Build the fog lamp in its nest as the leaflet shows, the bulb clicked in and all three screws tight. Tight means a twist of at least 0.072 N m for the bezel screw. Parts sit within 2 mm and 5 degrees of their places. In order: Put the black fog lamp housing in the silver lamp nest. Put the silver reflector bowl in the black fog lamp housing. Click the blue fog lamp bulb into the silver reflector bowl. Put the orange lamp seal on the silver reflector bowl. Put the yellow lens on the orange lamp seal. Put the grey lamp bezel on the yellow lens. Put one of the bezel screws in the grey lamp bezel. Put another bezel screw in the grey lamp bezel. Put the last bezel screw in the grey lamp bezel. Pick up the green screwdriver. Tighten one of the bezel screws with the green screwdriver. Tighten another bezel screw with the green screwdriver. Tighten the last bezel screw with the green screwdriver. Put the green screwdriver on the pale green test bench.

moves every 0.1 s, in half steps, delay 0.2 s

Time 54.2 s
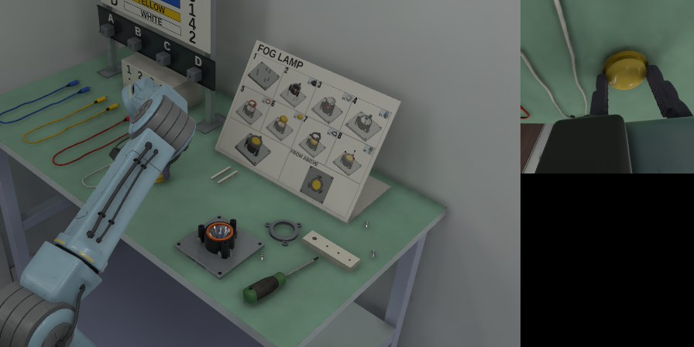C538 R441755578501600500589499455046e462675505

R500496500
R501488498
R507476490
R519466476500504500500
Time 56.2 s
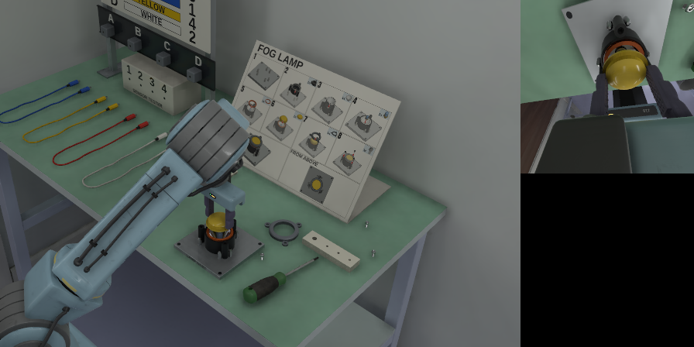C538 R484738519501600500575499434046e486644450

hold
R500502500
R500506500499500502500
R500514500
R500520500499500502500
R499520502
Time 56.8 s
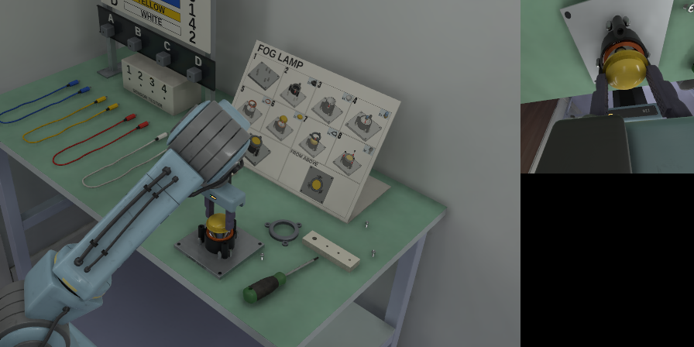C538 R484739519500600499575499434046e487644451

R499518502
R500512500
R501506498
R500504500
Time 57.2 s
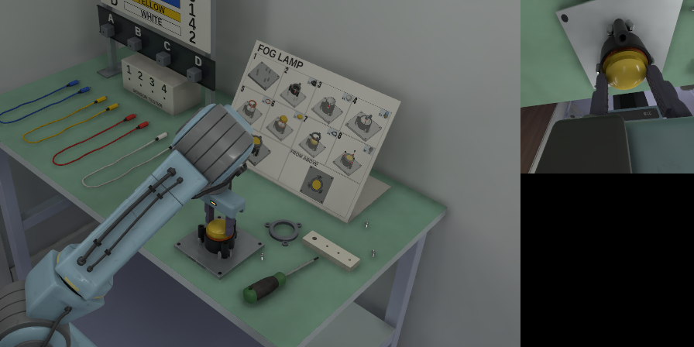C538 R484743519499600499575500434046e488647452

hold
hold
R500504500501500503526
hold
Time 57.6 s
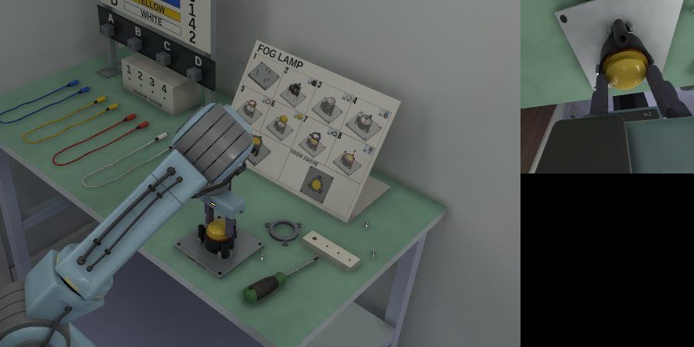C538 R484744519500600499575499434046e488647453

hold
hold
hold
hold
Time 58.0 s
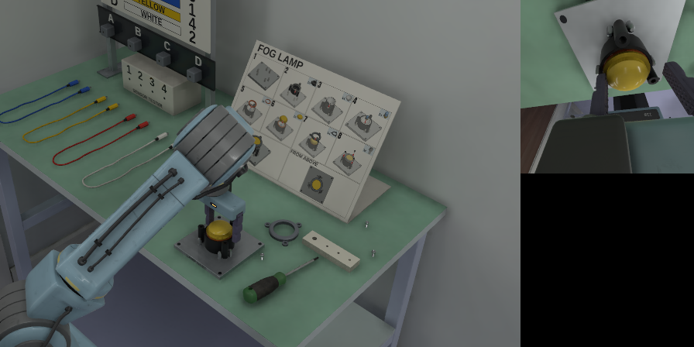C538 R484744519499600499575500434071e488647453

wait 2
R499498502
R499492502
R502484501500502500500
R516478508500504500500
R533476518500508500500
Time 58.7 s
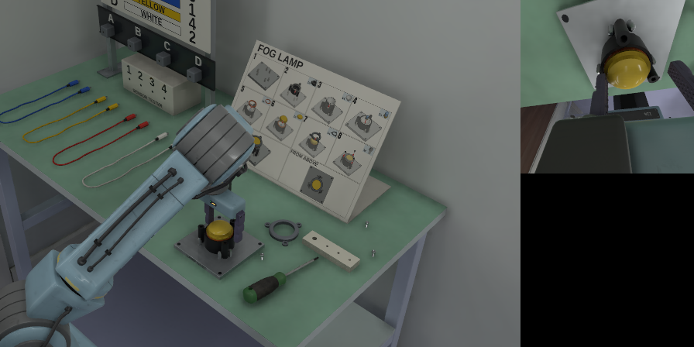C538 R484743520499600499575500434072e488647452

R557484530500512500500
R578494540501516498500e523534520
R591512547501520498500e532550531
R596528549501522498500e529560541
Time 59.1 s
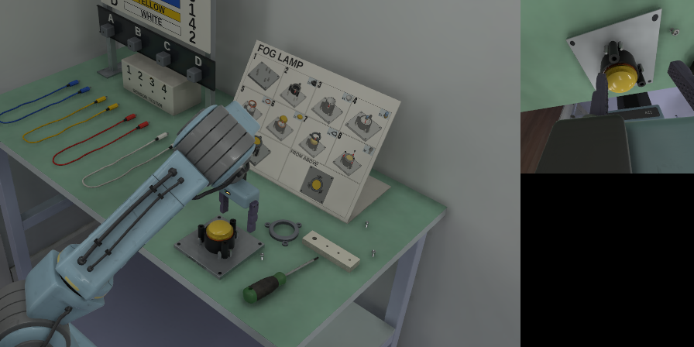C538 R493739525499600499570500429072e489648453

R589534546501520498500e525562544
R573534538501516498500e522556537
R552526525501512498500
R530518517500508500500
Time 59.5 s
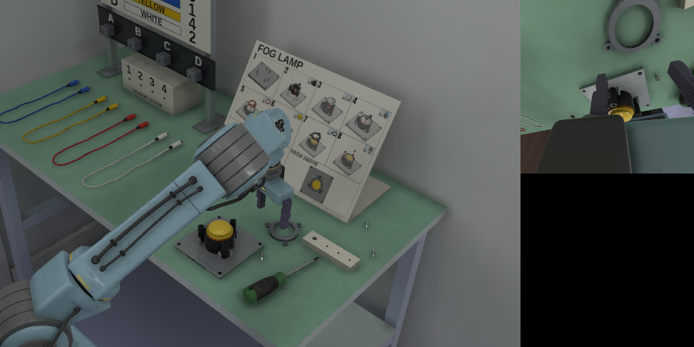C538 R513744535500600500558500419072e495660461

R514506507
R505502503
hold
hold
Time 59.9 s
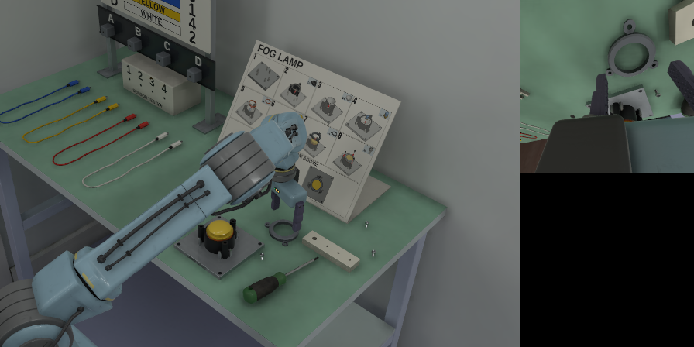C538 R519747538499600500554500416072e497666465

R500508500
R497516501
R497528501
R498534499
